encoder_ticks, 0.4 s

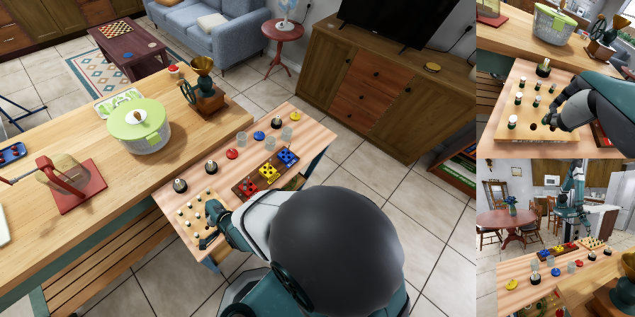R joints -89 30 138 -30 28, 37 451 96, -28 14 -95, 39 92 2, 2, tips 15 35 125, 16 59 126, 7 44 67. Torso joints 726. Base. Head 50 57. Camera -16 226 805, 35 42 -84, 77 -64 0
1034,2389,3620,1706,2366,2,15,35,125,16,59,126,7,44,67,726,0,0,2048,2616,2697

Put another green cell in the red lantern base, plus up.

1161,2315,3620,1779,2366,0,16,40,124,16,55,124,7,44,66,726,0,0,2048,2616,2697
